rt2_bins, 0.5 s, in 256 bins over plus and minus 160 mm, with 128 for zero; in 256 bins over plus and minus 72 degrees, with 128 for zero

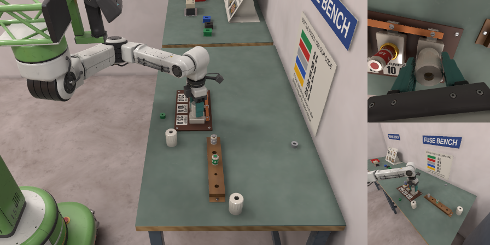R 762 189 62, 0 0 -100, 32 -95 0, 48. Base. Camera 722 -827 871, -1 76 -65, 100 -2 -4

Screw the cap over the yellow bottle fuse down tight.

0 128 128 128 128 128 139 169 128 128 128
